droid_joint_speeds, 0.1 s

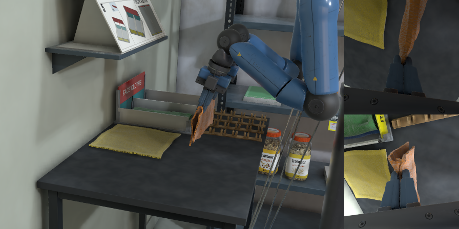R joints -44 -6 128 -12 -109 -53, 355 -13 993, 30 1 -95, -95 -3 -30, 6. L joints -16 -19 140 -5 -104 106, 349 161 993, 30 1 -95, -95 -3 -30, 5. Torso joints 767. Base. Camera 39 1524 1395, 27 -92 -30, -95 -30 6

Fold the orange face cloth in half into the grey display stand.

[0.05, 0.03, 0.03, -0.05, 0.04, -0.08, 0.95, 0.01, 0.07, 0.01, -0.03, 0.01, -0.01, 0.95, 0.000, 0.000, 0.000, 0.00]
